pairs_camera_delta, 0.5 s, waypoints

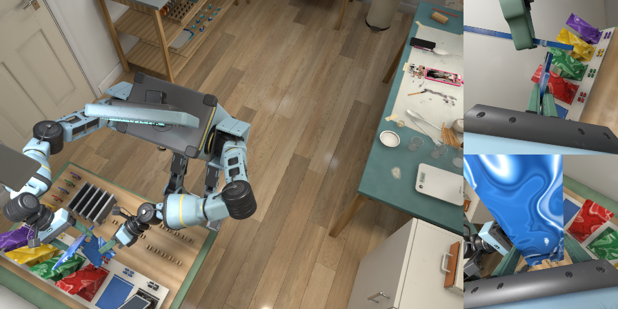R -501 283 1109, 53 62 57, -80 59 10, 81. L -438 323 1158, -80 59 9, -3 -19 98, 5. Base. Camera 1417, -1 -51 -86

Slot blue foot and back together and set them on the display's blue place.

R: position x=+0 y=-1 z=+0 rotation rx=-0.1 ry=+0.0 rz=+0.0 grip=-10 | L: position x=+0 y=+0 z=-8 rotation rx=-0.3 ry=+0.1 rz=+0.1 grip=-5
